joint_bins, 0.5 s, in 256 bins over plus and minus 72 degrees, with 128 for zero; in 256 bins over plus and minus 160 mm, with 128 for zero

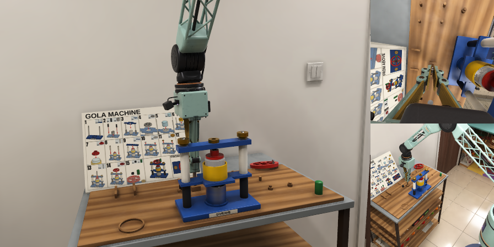R joints 7 52 85 0 43 94, 918 -106 978, 0 0 -100, -98 19 0, 8. Torso joints 234. Base. Camera 144 268 1270, 90 -41 -18, -42 -90 -6

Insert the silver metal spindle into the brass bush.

128 126 128 128 129 128 0 128 128 128 128
